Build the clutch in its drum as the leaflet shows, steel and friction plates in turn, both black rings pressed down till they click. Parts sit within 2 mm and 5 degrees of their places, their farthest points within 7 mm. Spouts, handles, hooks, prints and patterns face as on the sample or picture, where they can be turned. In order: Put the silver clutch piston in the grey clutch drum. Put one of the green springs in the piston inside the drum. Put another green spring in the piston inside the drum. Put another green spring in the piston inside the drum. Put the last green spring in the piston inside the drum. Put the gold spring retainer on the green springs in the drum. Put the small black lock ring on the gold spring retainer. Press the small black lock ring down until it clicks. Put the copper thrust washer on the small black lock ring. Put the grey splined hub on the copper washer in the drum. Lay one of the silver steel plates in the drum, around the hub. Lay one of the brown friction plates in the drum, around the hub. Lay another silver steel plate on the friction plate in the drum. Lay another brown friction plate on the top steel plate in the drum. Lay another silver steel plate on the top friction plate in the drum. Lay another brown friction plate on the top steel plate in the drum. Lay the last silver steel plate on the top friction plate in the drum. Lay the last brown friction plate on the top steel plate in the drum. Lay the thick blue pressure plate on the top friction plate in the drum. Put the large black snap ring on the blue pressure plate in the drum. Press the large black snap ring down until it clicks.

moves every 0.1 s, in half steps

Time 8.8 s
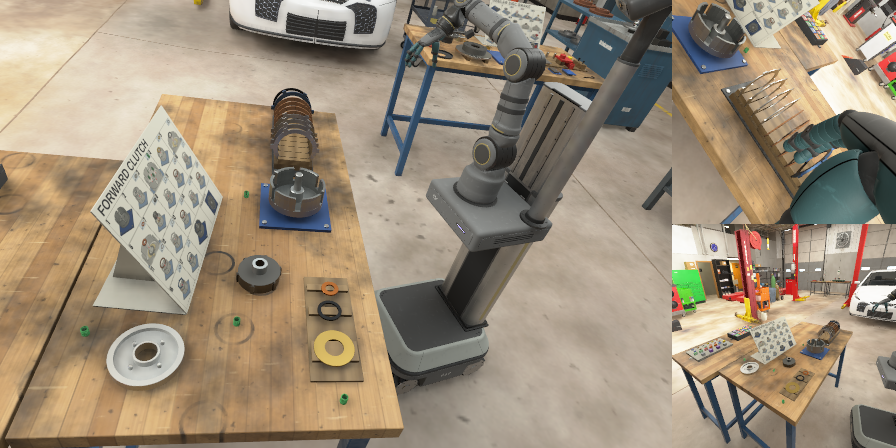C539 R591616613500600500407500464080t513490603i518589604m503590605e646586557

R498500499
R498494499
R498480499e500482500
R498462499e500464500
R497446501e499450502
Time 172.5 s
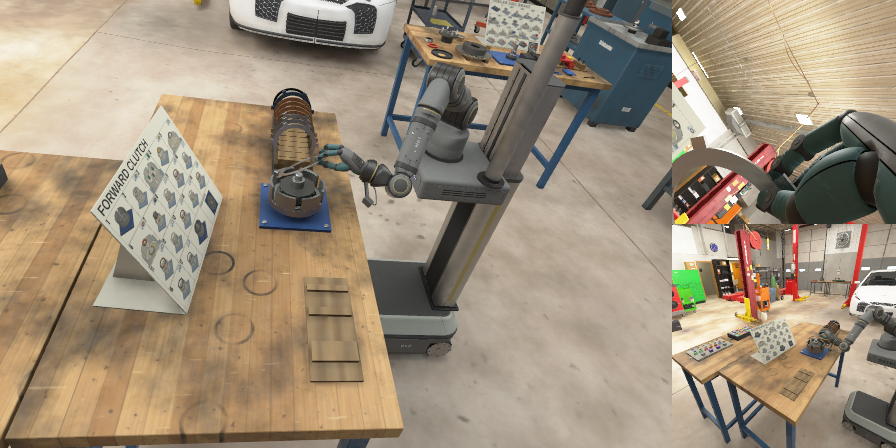C539 R515652501413541527458409501000t514534604i519545604m502542601e591601541

hold
hold
hold
hold
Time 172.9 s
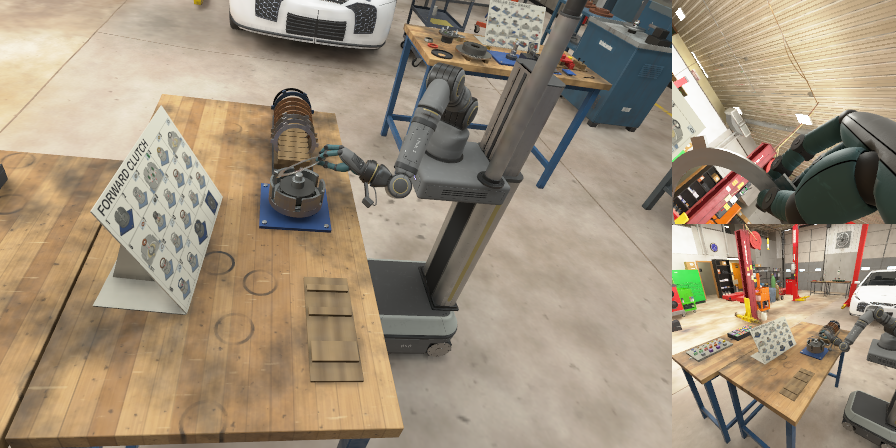C539 R515652501413541527458409502000t514534604i519545604m502542601e591602541

R500498504
hold
hold
hold
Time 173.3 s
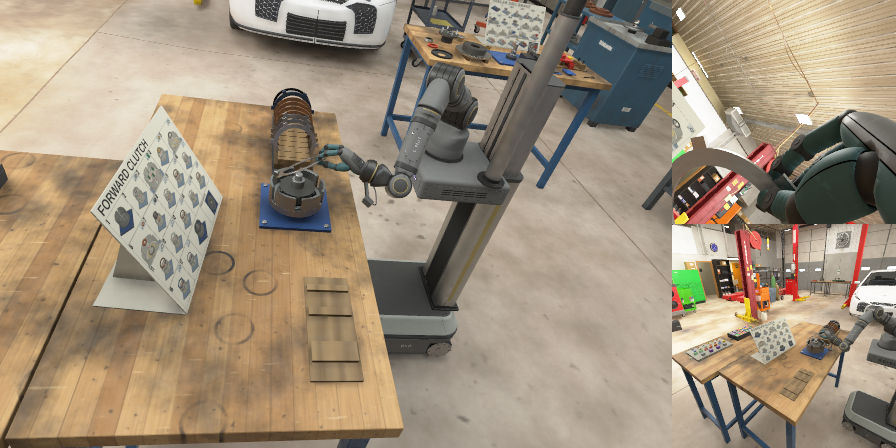C539 R516652501413541528458409502000t514534604i519545604m502542601e591601541

hold
R498502503503498502500
R495506504507496504500
R491512507511492504500
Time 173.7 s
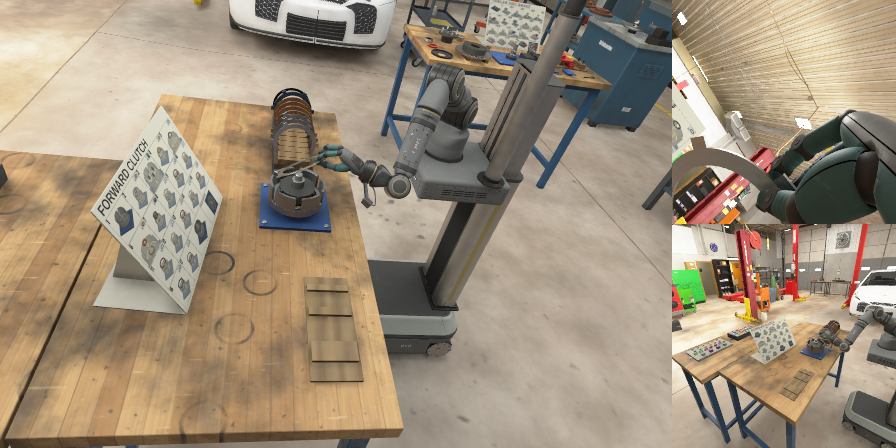C539 R515653501412539527459409499000t514534604i519545604m502542601e591602541

R489516507514492504500
R490516508514492504500
R493514508510494503500
R498516503505496503500
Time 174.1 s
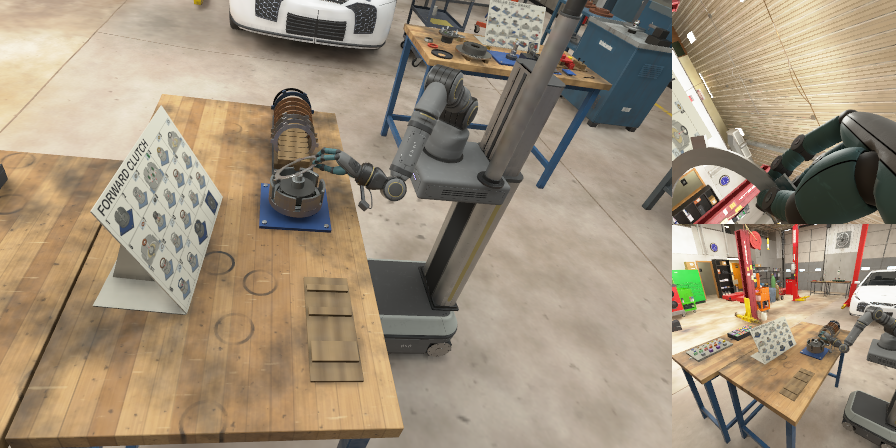C539 R514656502410535526461408490000t514534604i519545604m502542601e591603541

R499524502503498502500
R500534500502500504500
R502542501501500505500
R502548501501500505500
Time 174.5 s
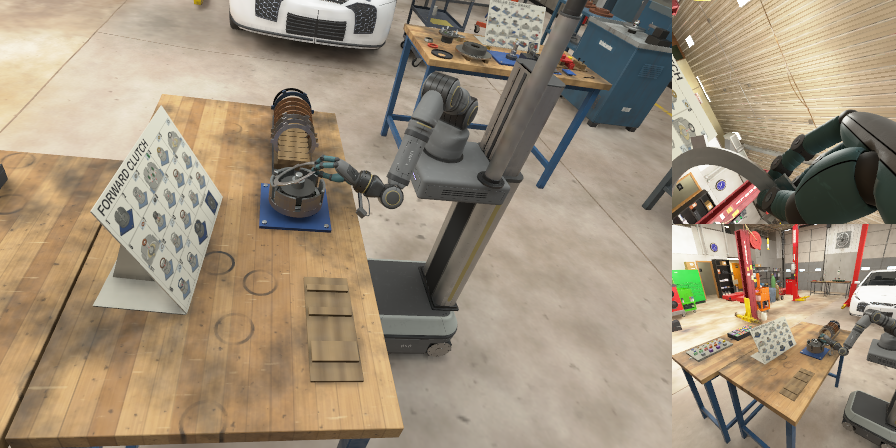C539 R514662502409533526463408488000t514534604i519546604m502542601e589607538

R503550502501500505500
R504546500
R503544502
R501540503501500498500
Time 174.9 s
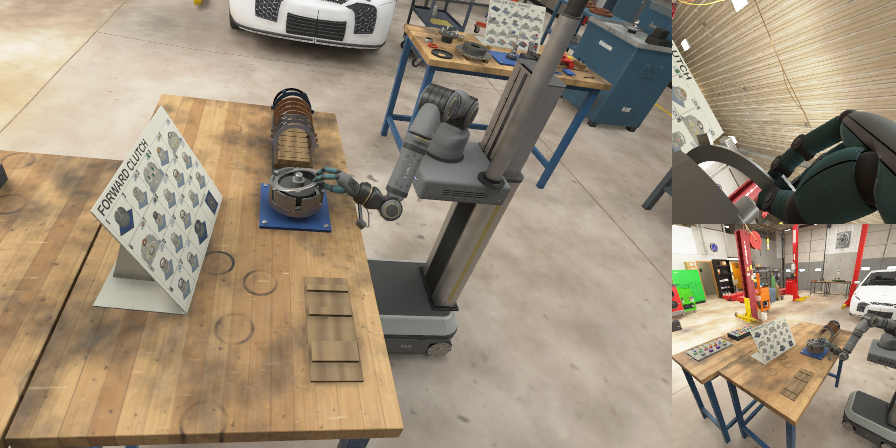C539 R516670501408531526465407488000t515534604i519545603m502541601e589614535

R501536503500500496500
R501534503499500495500
R502534501497502493500
R502534501e491522499
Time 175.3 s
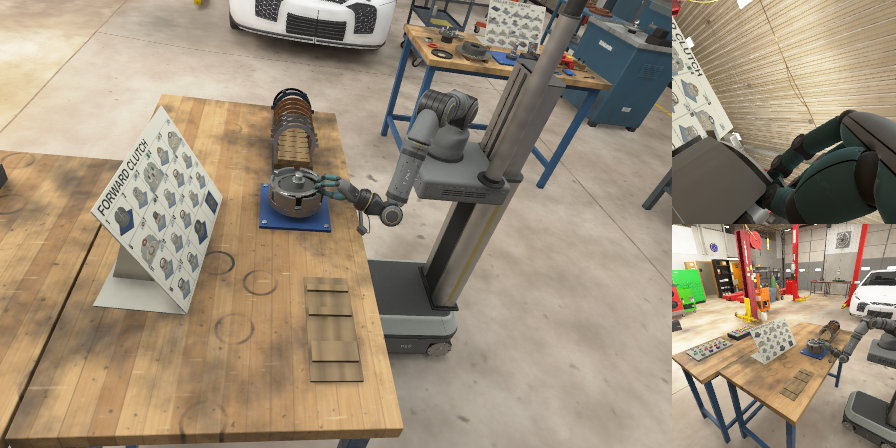C539 R517675500409533526463408489000t516535604i519546604m502541601e588618534

R501534503499500495500t498510496i498489495
R500520504i499492497m502494496
hold
R497508505501500498500m502493495
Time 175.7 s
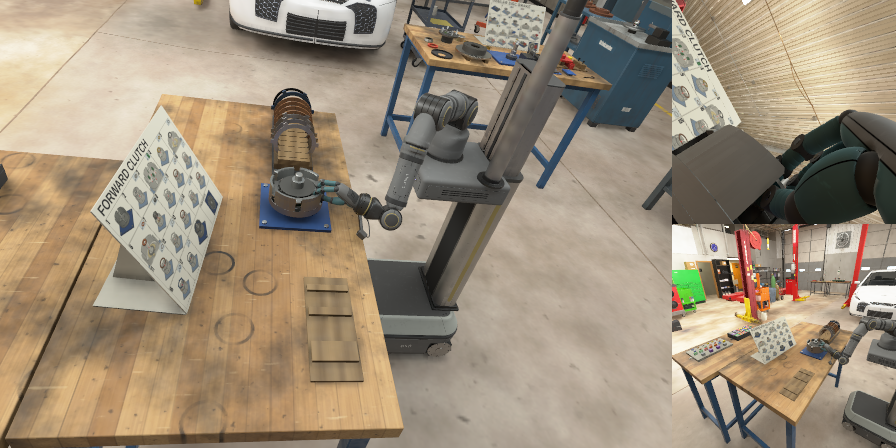C539 R517679500410535526462408489000t516534604i519546604m503541601e587621534

hold
R498500503
Rt498508497i499494498m501495497
Rt499503499i500498499m500498499
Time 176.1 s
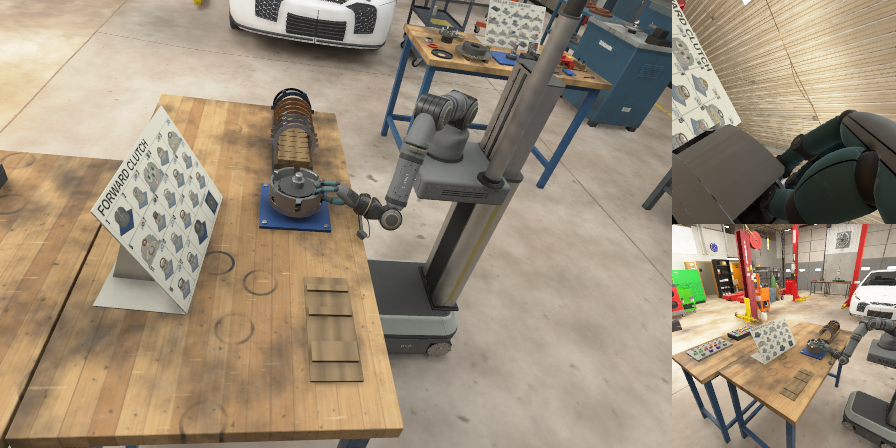C539 R517679500410535526461408489000t516534604i519546604m504541601e587621534

Rt500499500i500501500m500501500
Rt500499500i500502500
Rt500498500i500502500m499502500
Rt499498500i500503500m499503500
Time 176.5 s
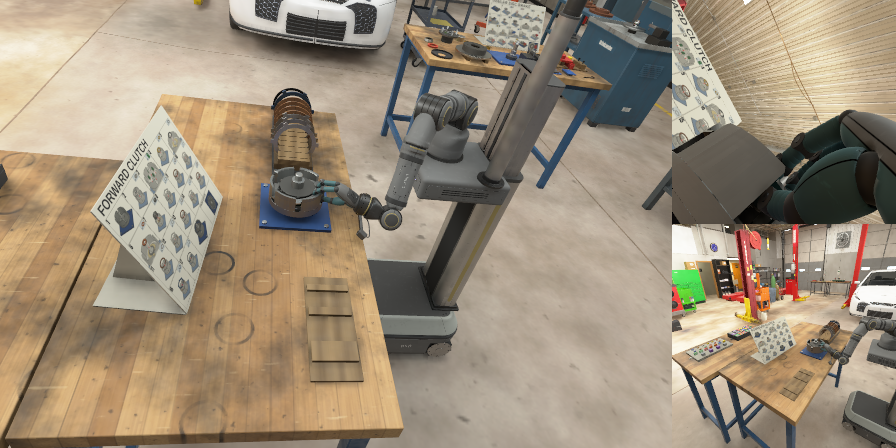C539 R517679500410535526461408489000t518532604i519548604m503543601e587621534

Rt498492500i500506501m499507502
Rt496484500i500513501m500515503
R501500503t494481499m501514503
Rt493483499m502511503
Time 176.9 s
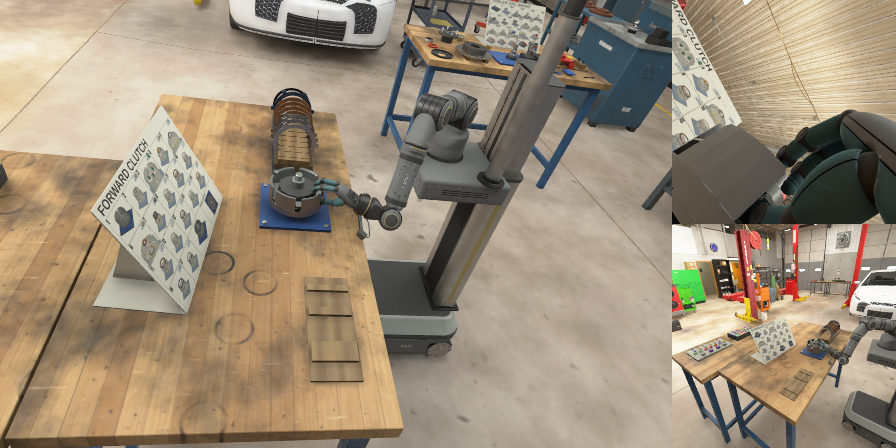C539 R517679500410535526461408489026t517519604i519559605m503557604e587621534

Rt493487499
Rt492489500i501501501m502503501
Rt491489500
hold
Rt490490500
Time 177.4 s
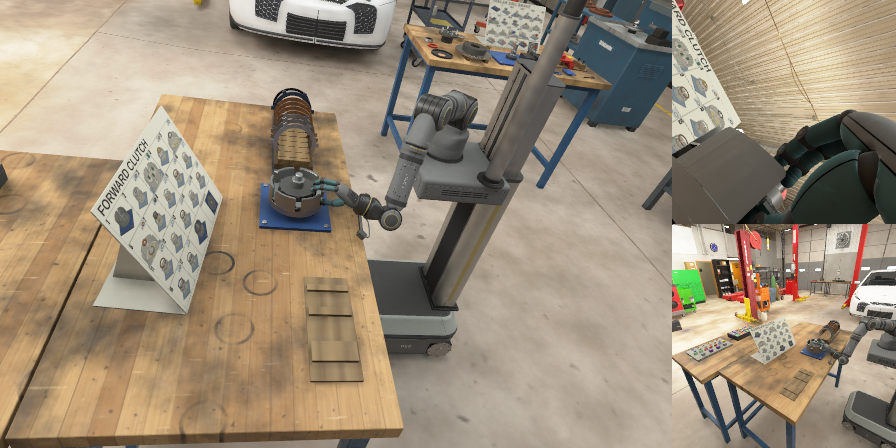C539 R517679500410535526462408490031t515517603i520561606m505561605e587621534

R503502507
Rt489490501
R506502506
R510502503t488490501
R515502502t488490500
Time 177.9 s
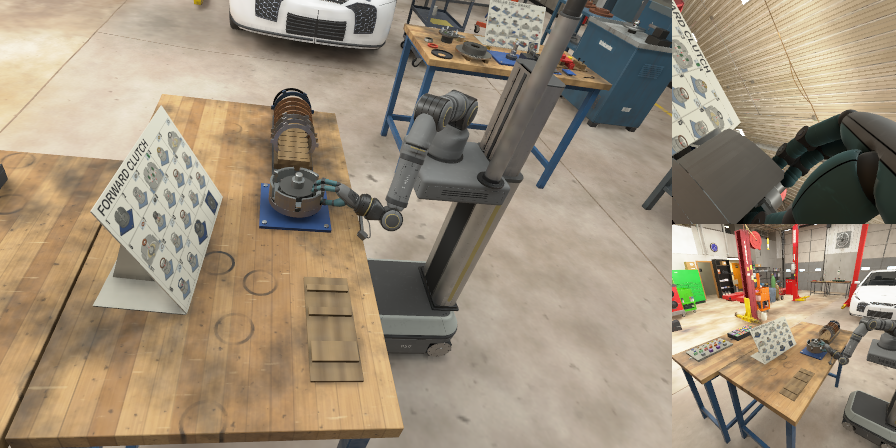C539 R518679499410535526462408490031t514517605i520561606m505561605e587621533

R519502500
R522502499t488491499
R523498497
R528490496498504496500
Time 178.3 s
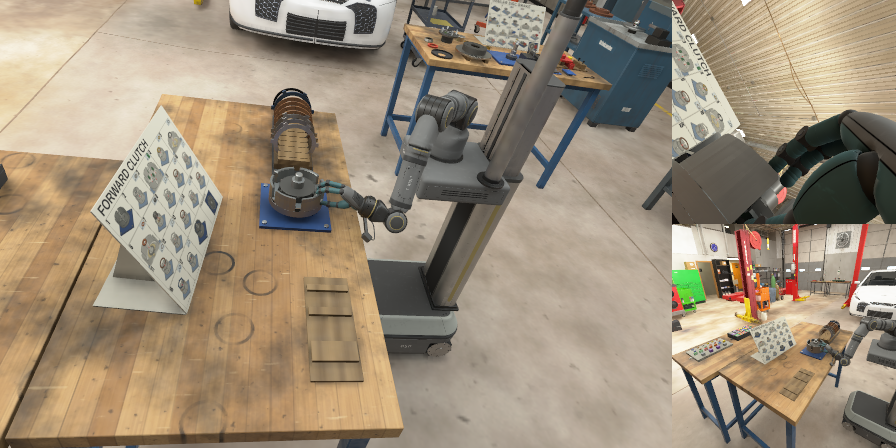C539 R521679498410535526462408490036t512513605i520561606m505561605e589621533

R533478492491508495500t489495499
R532464489483516490500t499502500
R526452488476522486500t508507500
R517442491472526481500t509508500
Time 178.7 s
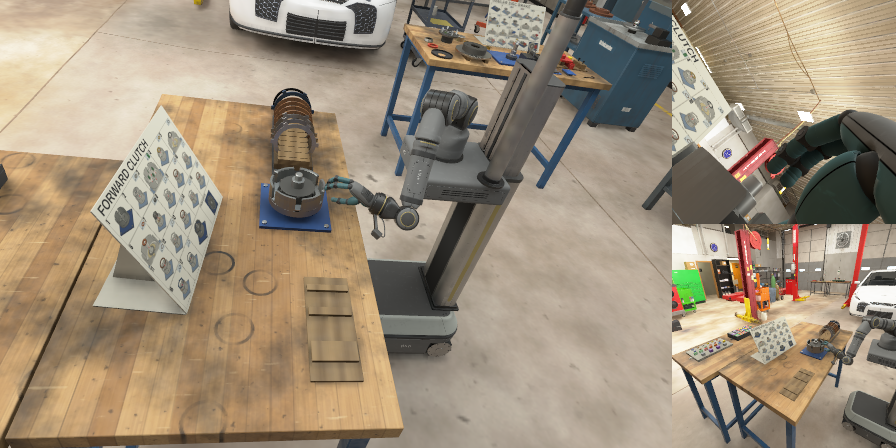C539 R527673496415544530455411504035t508513605i520561606m505561605e591617533

R508434495471526478500
R493424503472520472500t503503500
R477416512474514469500
R462412529475510464500
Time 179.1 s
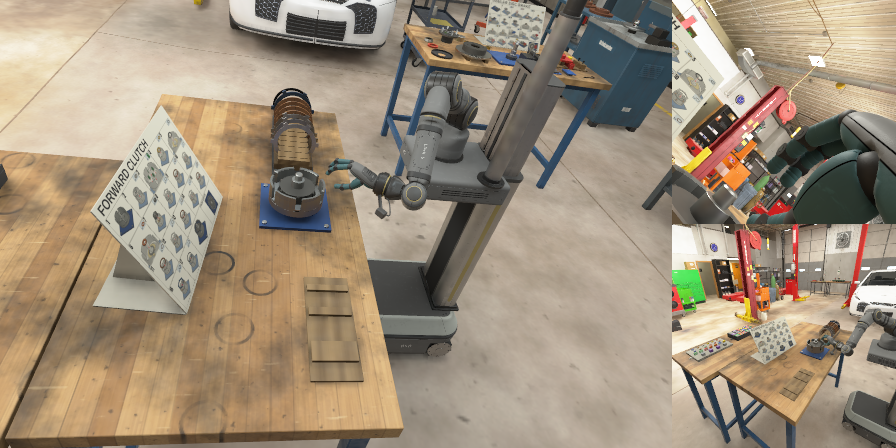C539 R526660497428562531443422524031t512517605i520561606m505561605e591606539

R453416549475510464500
R453430575471514471500
R455448599467520481500
R465470617467528489500e499444576
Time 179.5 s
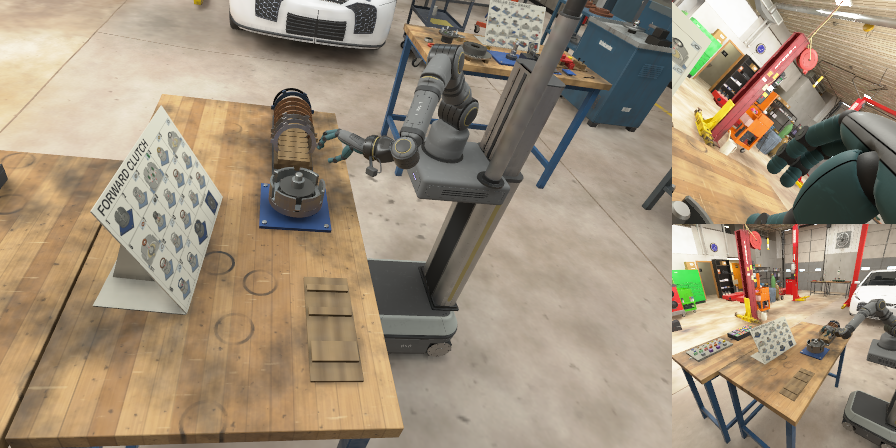C539 R518649510442578524434438543031t513517605i520561606m505561605e590592552

R471484627467532497500
R476492630468532499500
R475494632467534501500
R475494632467534501500
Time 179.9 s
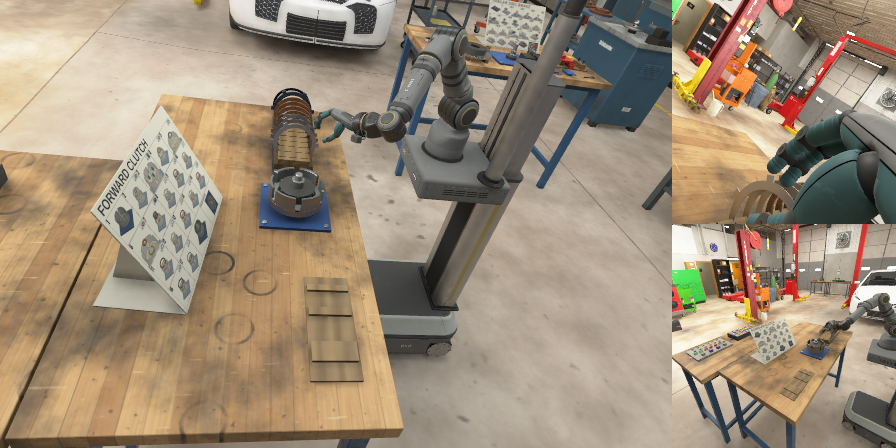C539 R514648533447583518445450567031t513517605i520561606m505561605e592584564

R475494632468534499500
R475494632468532499500
R475494632468534499500
R475494632467534501500
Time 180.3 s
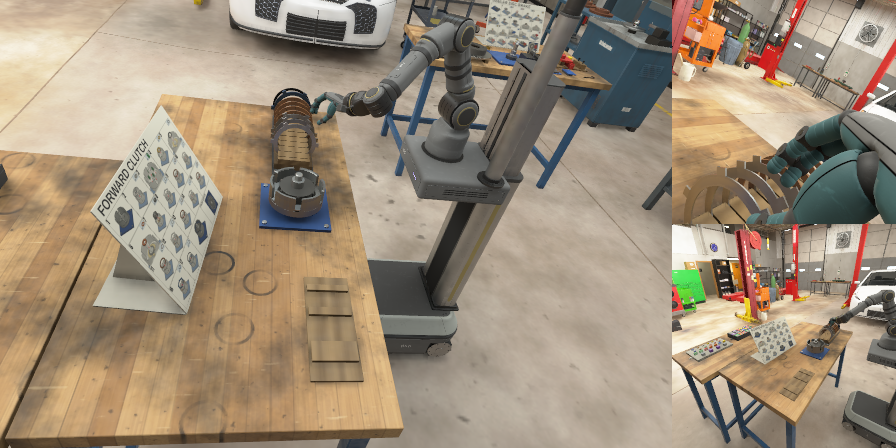C539 R510647556450586511461466585031t513517605i520561606m505561605e597578574

R478494631467534501500
R478496631468532502500
R478498631469532500500
R476512626469532500500
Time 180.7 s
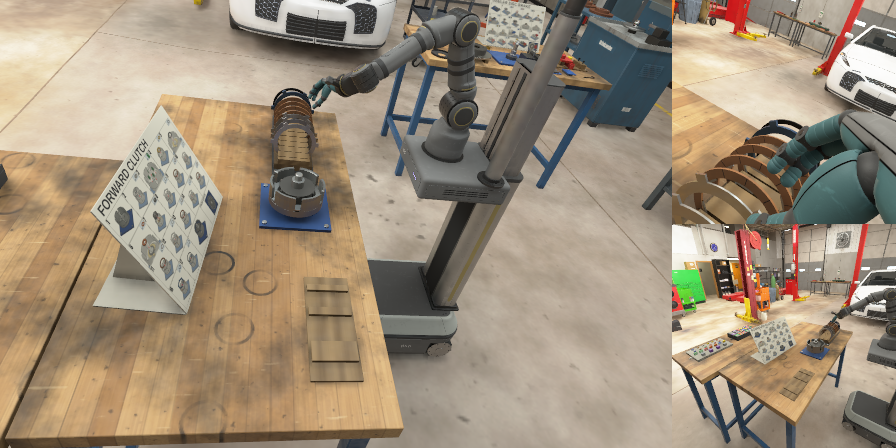C539 R506647579450587504480484597031t513517605i520561606m505561605e601576580

R478532615472528500500
R484562581478520501500
R491582546488512500500
R497578517
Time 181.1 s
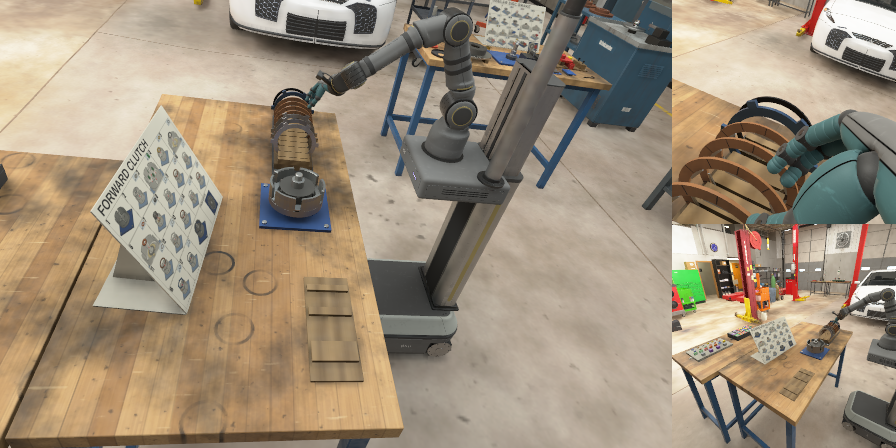C539 R504658593450587499492496600031t513517605i520561606m505561605e597577583

R500558504
R500530500
R500512500
R500502500
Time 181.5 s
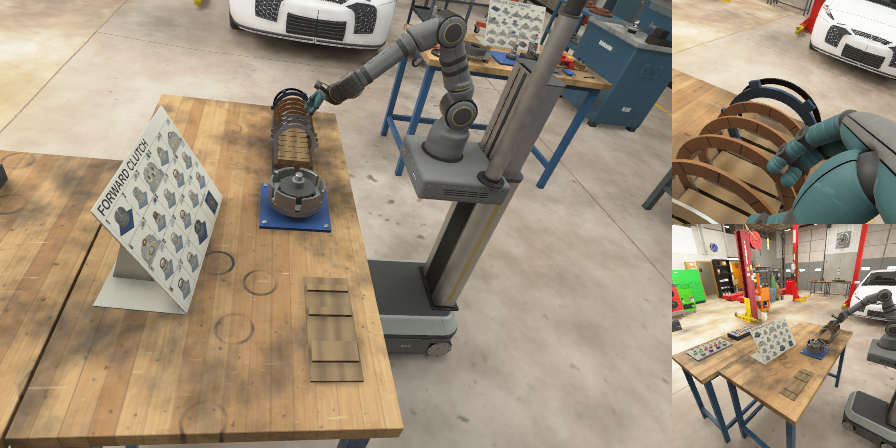C539 R504663593450587500492496600031t513517605i520561606m505561605e593579583

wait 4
R500500500
hold
hold
R497500501t500506500i500494500m500495500
R497502501t500510500
R496504500t500505500i500493500m500495500
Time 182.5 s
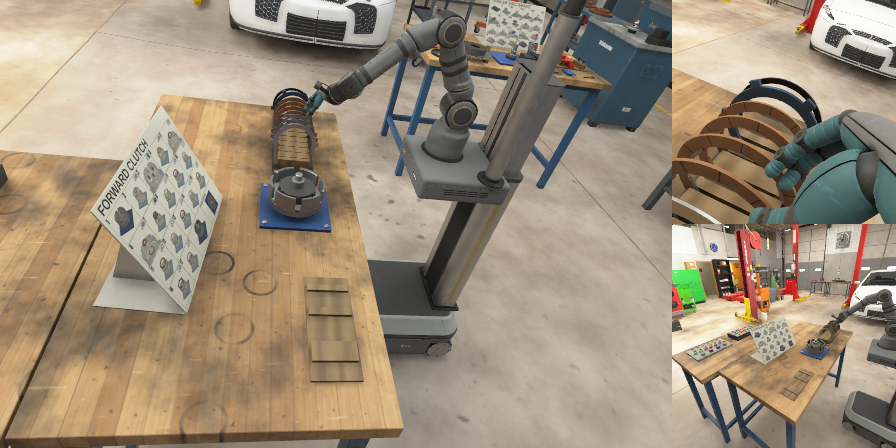C539 R504664593450587500492496600020t513523605i520556606m505557605e593579583

R496506500t500505500i500494500m500495500
R495508501502500501500t500503500m500495500
R492512502t500506499i499497499m500498499
R489516503t500502500m500498500
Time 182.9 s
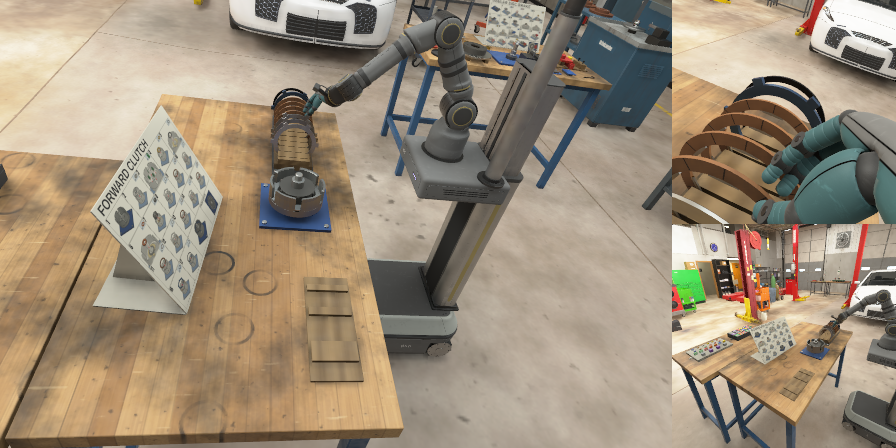C539 R503665593450586500492495600011t513528604i520551605m505553605e592580583

R487518502e483512506
R491514499
Rm500499500
hold
hold
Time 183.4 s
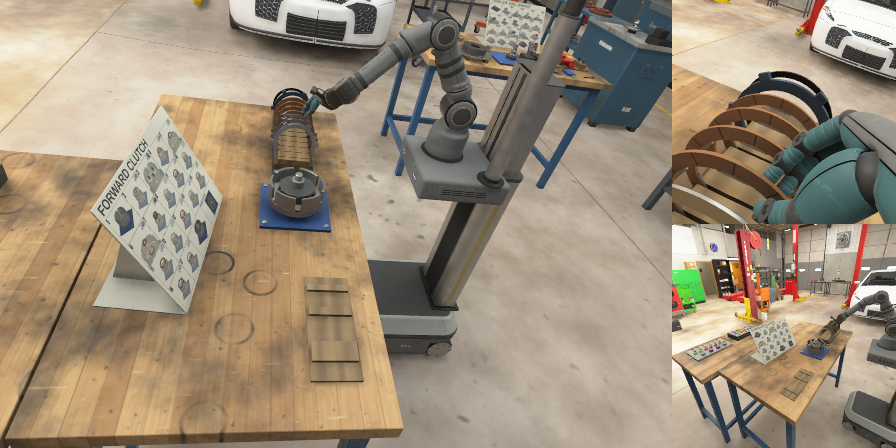C539 R502667593450586500492495600011t513527605i519551605m505551605e589582583

Rt501507499i498495500m498494500
Rt502512497i498490496m499490495
Rm499490495
Rt501509498i499490496m500492496
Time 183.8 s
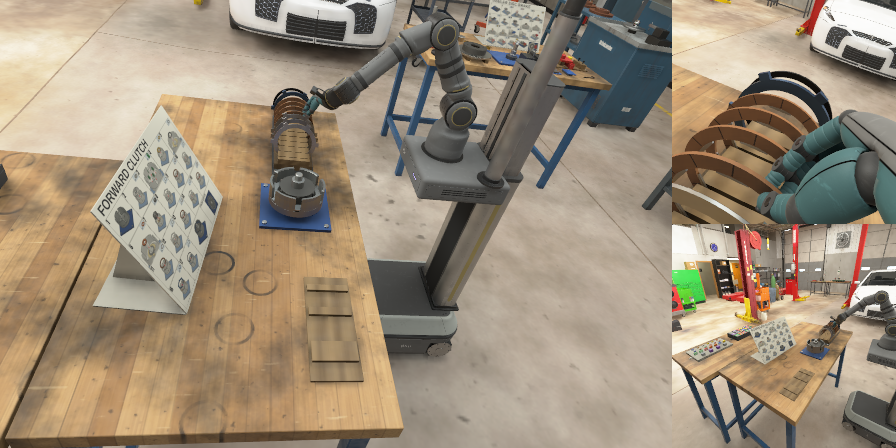C539 R502667593450586500492495600000t514533604i518545603m504545603e589582583

Rt501513496i499491495m500491494
Ri499491495
R499500502m501491494
Ri500492496
Rt502514495m501491494
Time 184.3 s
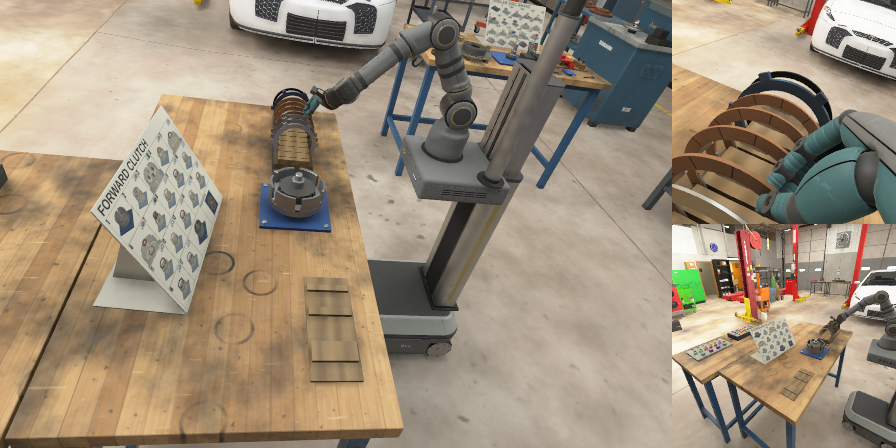C539 R502667593450586500492495600000t513532605i517543602m506543602e589582583

hold
hold
R500488504
R499474506
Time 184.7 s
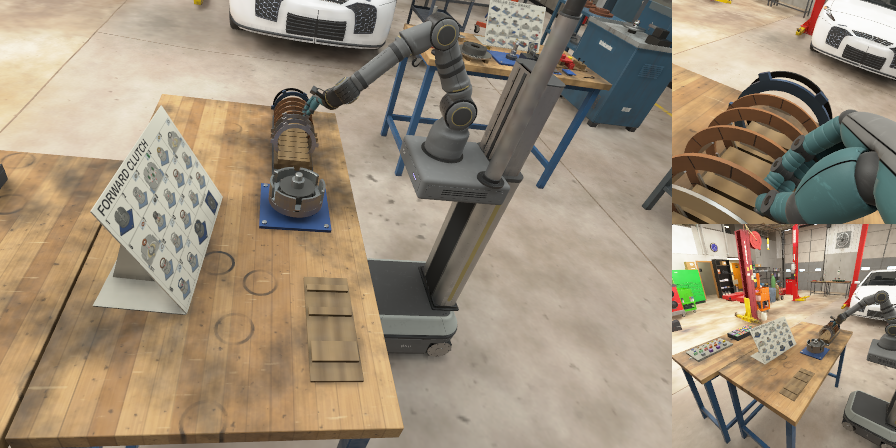C539 R501667593450587500492495600000t514532605i518543602m507543602e589581583

R499450506
R500428504
R501408498
R501396494
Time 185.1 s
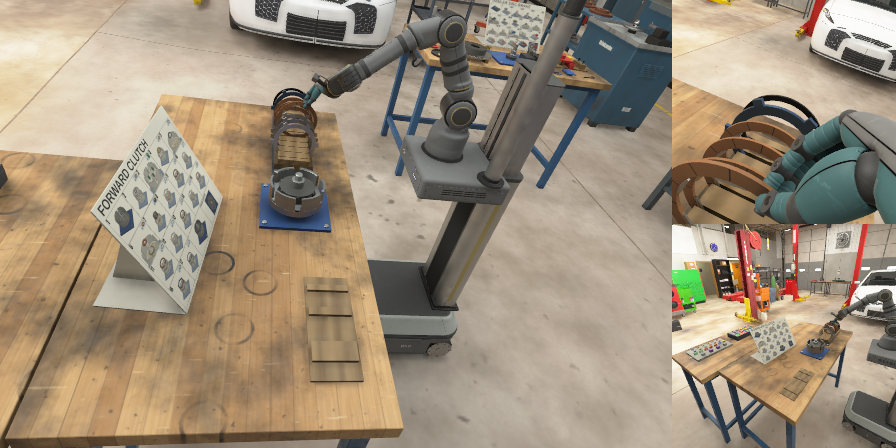C539 R501656593450586500492495600000t514532605i518543602m507543601e595578584

R500384488
R501382482503496502500
R507400457512488503500
R512428428523480504500
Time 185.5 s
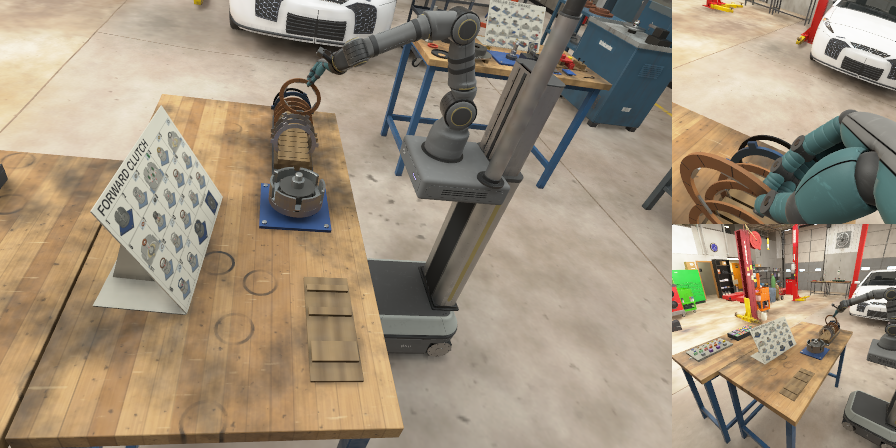C539 R502636590449586501489493599000t514531605i518542602m507542601e603575584

R515464404530474504500
R516490395535470504500
R517508394535470504500
R517512394535470504500
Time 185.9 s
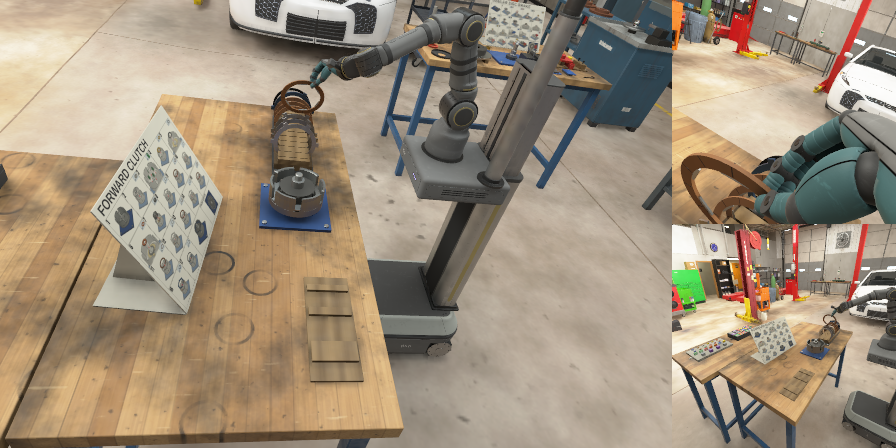C539 R505632572446584509473473592000t514531605i518542602m507542601e604575580

R517512394535470504500
R517512394535468504500
R518512395534470506500
R518512395534470506500
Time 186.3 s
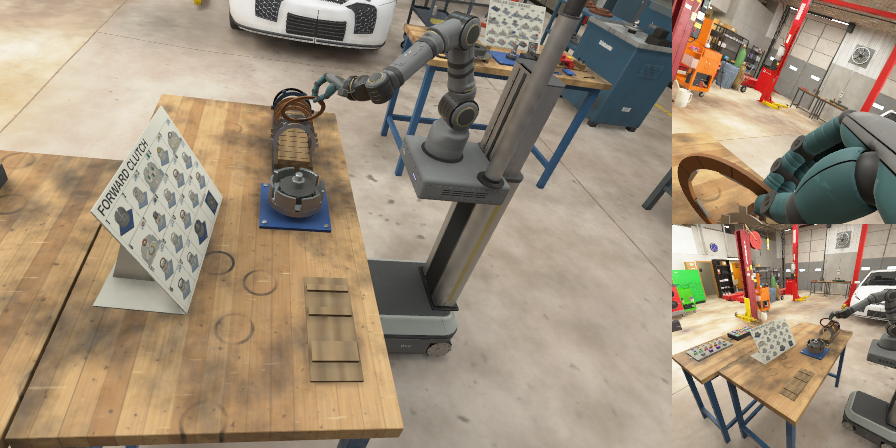C539 R508634553442580516458453578000t514531605i518542602m507542601e600577575

R518512395535470504500
R518514395533468503500
R518512395533470503500
R517512396534470506500e472528458
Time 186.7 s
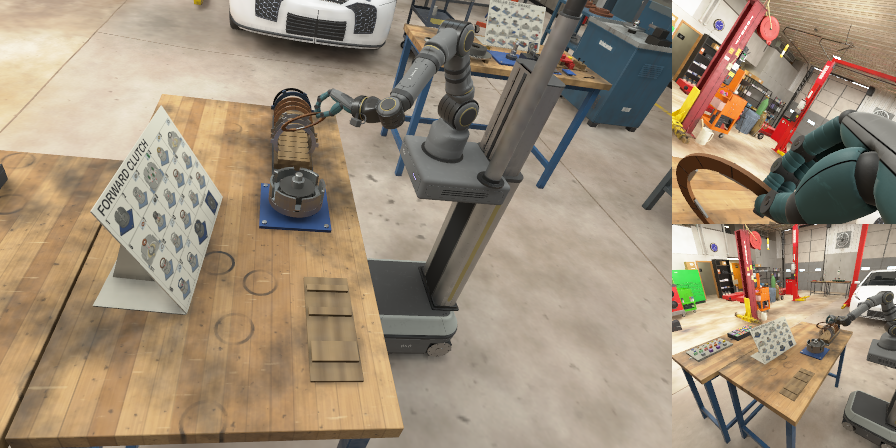C539 R511636534436574521446438557000t514531605i518542602m507542601e596581568

R517512396534470506500
R517514396535468504500
R517512396535468504500
R518516399534470506500
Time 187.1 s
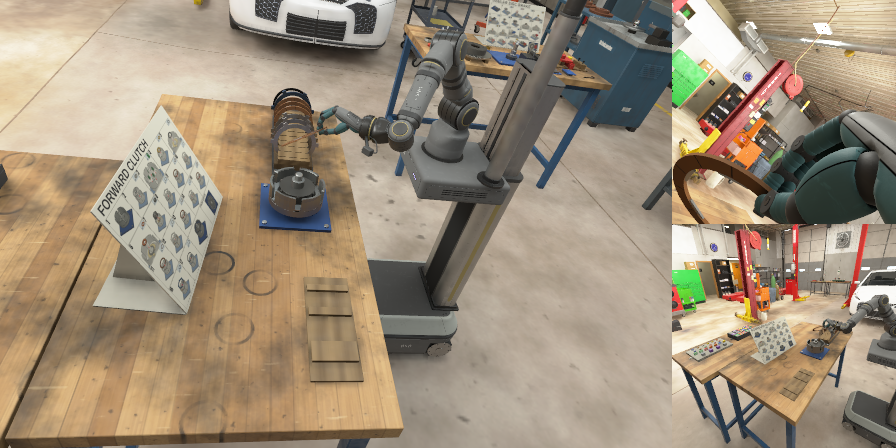C539 R513638515430567524440427531000t514531605i518542602m507542601e592586559

R519534413531476514500
R517556433531480523500
R513574459527488530500
R509580482520494533500
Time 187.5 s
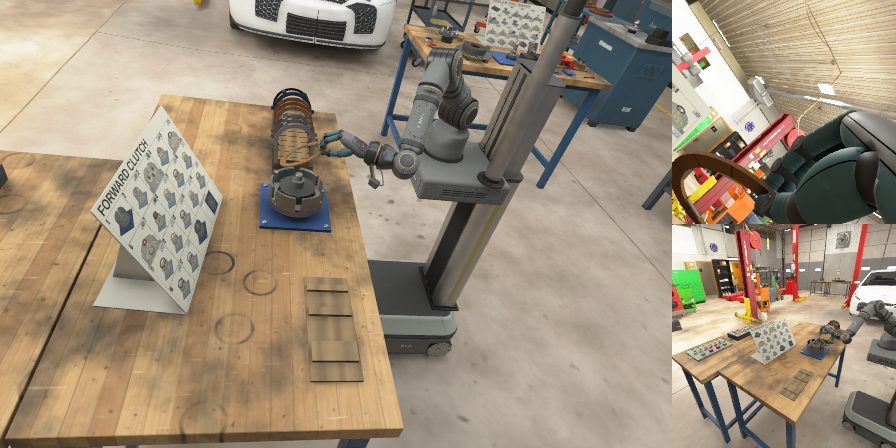C539 R516646501420554527446416509000t514531605i518542602m507542601e589596549

R507568497512498526500
R503548502508498518500
R503524502503500511500
hold
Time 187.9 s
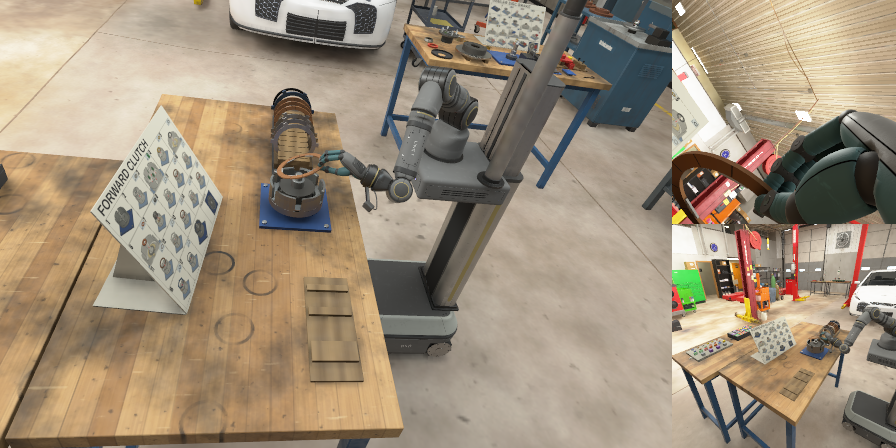C539 R517656501413541529458409502000t514531605i518542602m506542601e587605542

R499500502
hold
hold
hold
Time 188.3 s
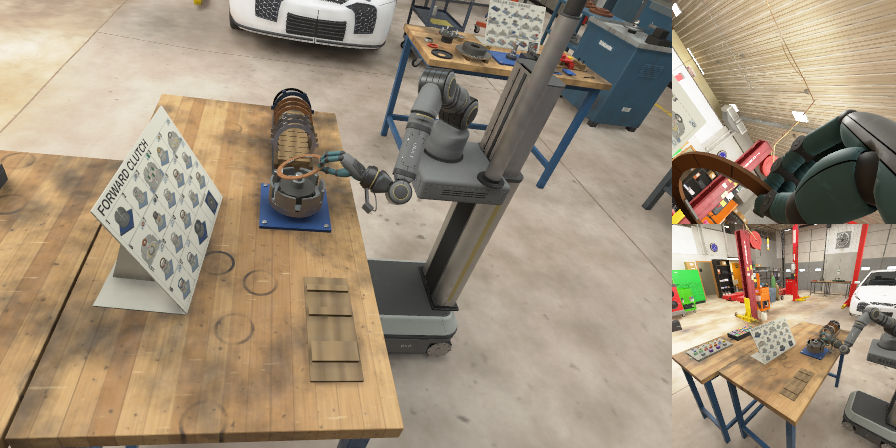C539 R517656501413540529459409503000t514531605i518542602m506542601e587605542

hold
R498498503
hold
hold
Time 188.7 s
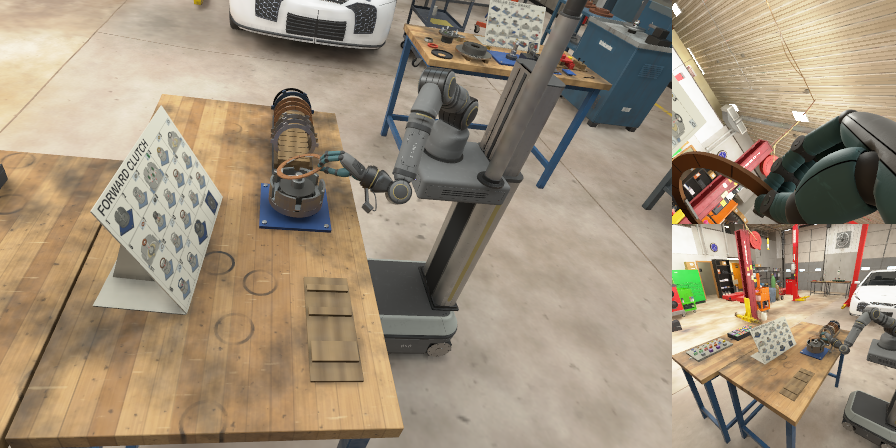C539 R517656501413540529459409503000t514531605i518542602m506542601e587605542

R498508503497502501500
R495518504495502501500
R494524506491504504500
R494524506491504504500
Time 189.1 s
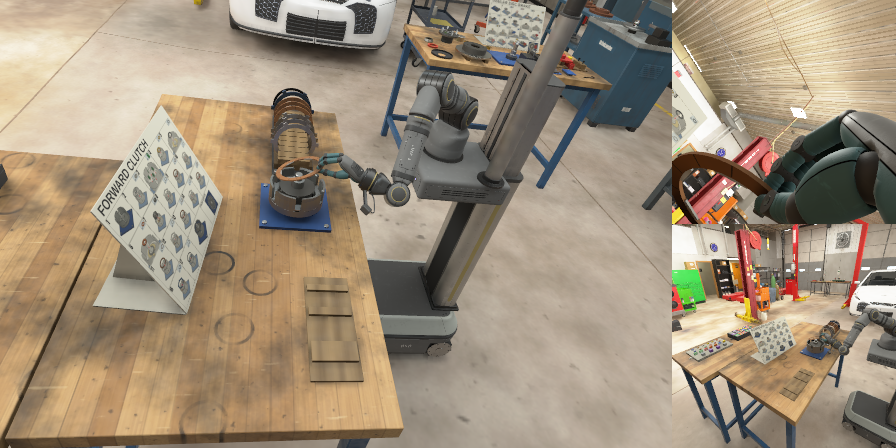C539 R516658501413540529459409506000t514531605i518542602m506542601e586607541

R495524504
R498528503498502503500
R499534502
R502540501501500505500
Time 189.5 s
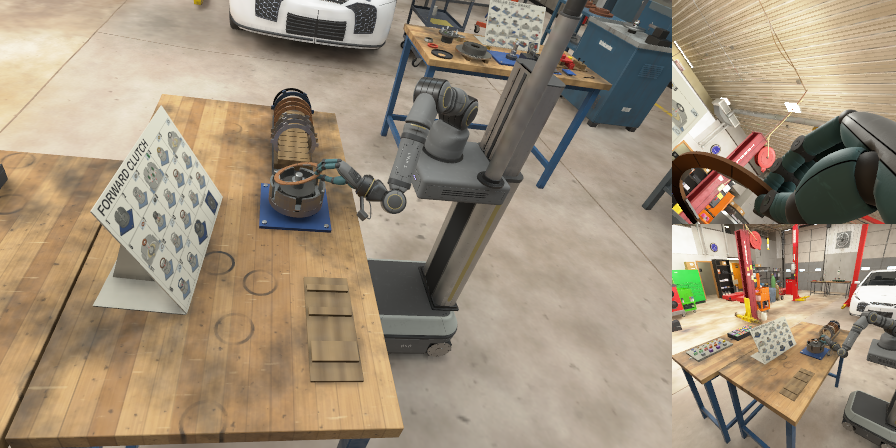C539 R516664501413539530461408509000t514531605i518542602m506542601e585612539

R502544501
R502546501501500505500e492546486
R503544499502500504500e492542490
R503540499
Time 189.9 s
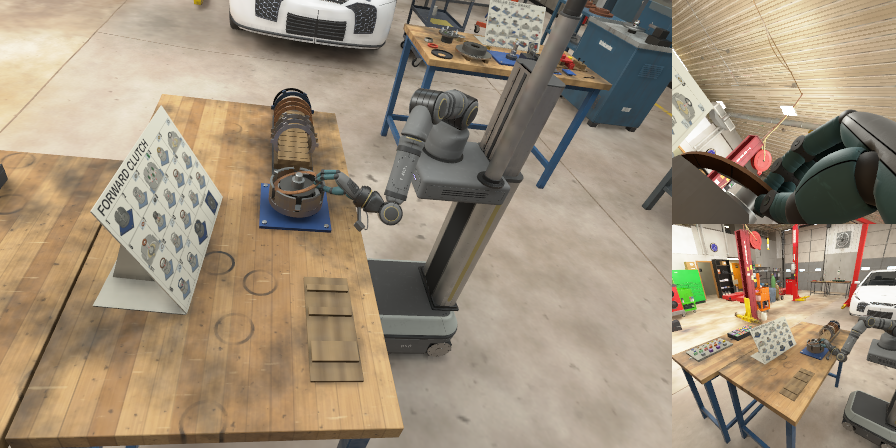C539 R516672501412536530464407508000t514531605i518542602m506542601e584620537

R504536500
R504532500
R504528500
R504528500t500508497
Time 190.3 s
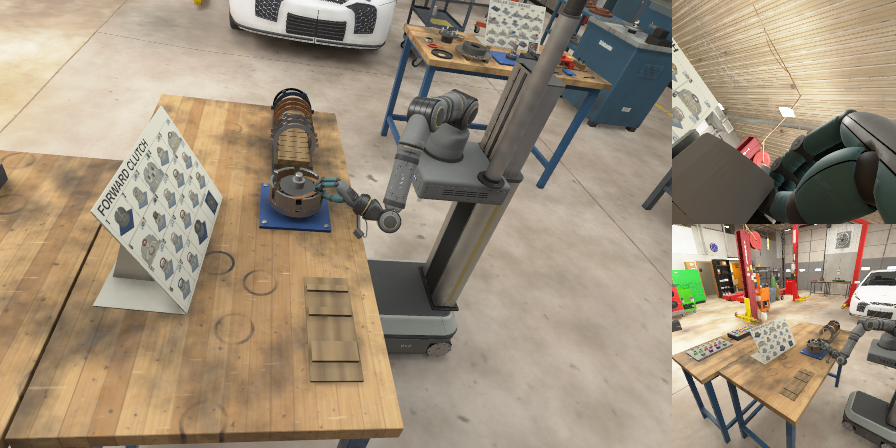C539 R517677501411536530465407508000t515533605i518543602m507543602e584625535

Rt500507498i499491496
R499510502t501509497i499493497m498493496
Rt501512496i499495497m499495497
hold
